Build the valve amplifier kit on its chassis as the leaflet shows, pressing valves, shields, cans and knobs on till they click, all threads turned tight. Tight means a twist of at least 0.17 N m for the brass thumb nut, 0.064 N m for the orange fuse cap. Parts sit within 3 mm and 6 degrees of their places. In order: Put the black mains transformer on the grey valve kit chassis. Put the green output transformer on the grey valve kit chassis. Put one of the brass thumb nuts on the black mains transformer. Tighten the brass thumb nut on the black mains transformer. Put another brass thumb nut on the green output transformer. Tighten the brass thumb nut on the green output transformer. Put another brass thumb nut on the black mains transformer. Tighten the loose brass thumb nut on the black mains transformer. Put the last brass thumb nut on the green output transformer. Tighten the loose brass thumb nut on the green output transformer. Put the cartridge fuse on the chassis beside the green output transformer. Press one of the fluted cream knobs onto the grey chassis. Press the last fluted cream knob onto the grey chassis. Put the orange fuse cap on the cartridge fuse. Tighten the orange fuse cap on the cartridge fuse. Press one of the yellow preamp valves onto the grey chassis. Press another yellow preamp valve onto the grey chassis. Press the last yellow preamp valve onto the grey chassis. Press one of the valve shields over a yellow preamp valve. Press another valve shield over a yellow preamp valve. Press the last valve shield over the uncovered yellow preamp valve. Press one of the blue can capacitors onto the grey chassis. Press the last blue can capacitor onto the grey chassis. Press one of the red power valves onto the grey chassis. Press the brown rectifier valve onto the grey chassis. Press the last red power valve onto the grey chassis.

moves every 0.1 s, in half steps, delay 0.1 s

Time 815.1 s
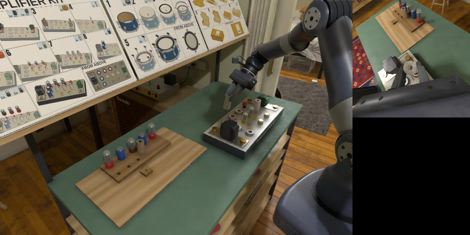C533 R559616470441576471455499589029e604527416

R624496552504498489500
R612508547505500488500
R581524534505500491500
R545534520503498495500
R519528507
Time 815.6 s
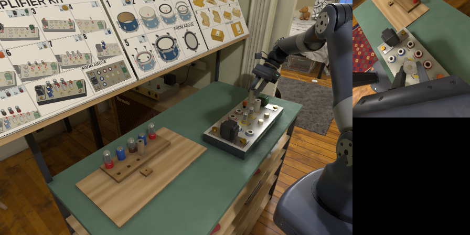C533 R587619482448581473454500589029e617533423

R506514501
hold
hold
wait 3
R497498497
hold
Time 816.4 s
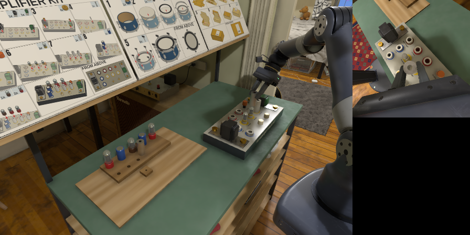C533 R588621483449582473454500589029e618534423

hold
hold
R502504499
R503510500
R503522500
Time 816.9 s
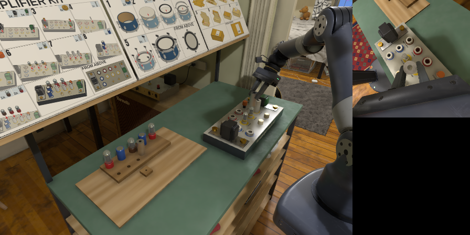C533 R588622482449582473454500589029e618534423

R502532499
R502538499
R502540499
R500534497
R500522497502502499500
